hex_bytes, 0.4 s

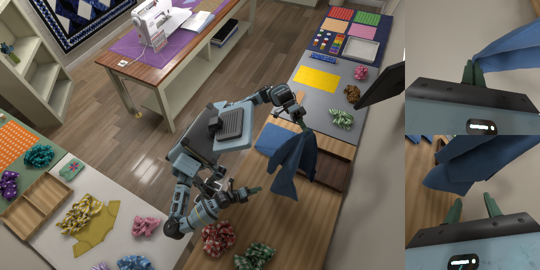R 204 1217 454, 92 25 31, 28 -96 -7, 50. L 415 903 618, 31 14 -94, 36 90 25, 3. Base. Camera 1576, -6 82 56, 100 8 0

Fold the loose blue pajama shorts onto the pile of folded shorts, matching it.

7F87CA80B7ED80080A8AA8077F180A7FC7F380DFFF800800800
